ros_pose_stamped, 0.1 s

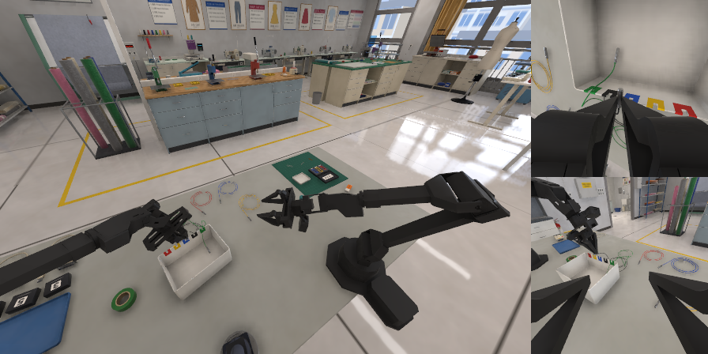R 287 -194 211, 54 77 -35, 81 -59 -4, 66. L 363 81 117, 23 -28 -93, -29 89 -34, 4. Camera -82 -35 679, 70 -32 -63, -41 -91 0
right_pose: {position: {x: 0.2874, y: -0.1937, z: 0.2110}, orientation: {x: -0.737, y: -0.360, z: -0.502, w: 0.275}}
right_gripper: {position: 0.0660}
left_pose: {position: {x: 0.3632, y: 0.0805, z: 0.1167}, orientation: {x: -0.166, y: 0.968, z: -0.162, w: 0.091}}
left_gripper: {position: 0.0043}

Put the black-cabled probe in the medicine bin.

right_pose: {position: {x: 0.2876, y: -0.1935, z: 0.2112}, orientation: {x: -0.737, y: -0.360, z: -0.502, w: 0.275}}
left_pose: {position: {x: 0.3289, y: 0.0659, z: 0.1054}, orientation: {x: -0.168, y: 0.975, z: -0.134, w: 0.064}}
left_gripper: {position: 0.0000}
